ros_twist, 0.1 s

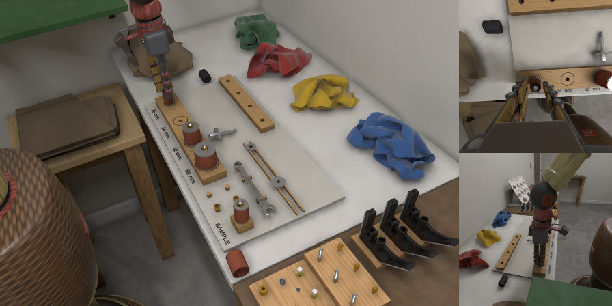R 511 238 85, 2 0 -100, -3 -100 0, 35. Base. Camera 310 -681 705, 27 67 -69, 90 -43 -7

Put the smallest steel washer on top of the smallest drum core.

twist: {linear: {x: 0.008, y: -0.033, z: 0.157}, angular: {x: -0.02, y: 0.01, z: -0.17}}
gripper: {position: 0.035}
cmd_vel: {linear: {x: 0.000, y: 0.000}, angular: {z: 0.00}}
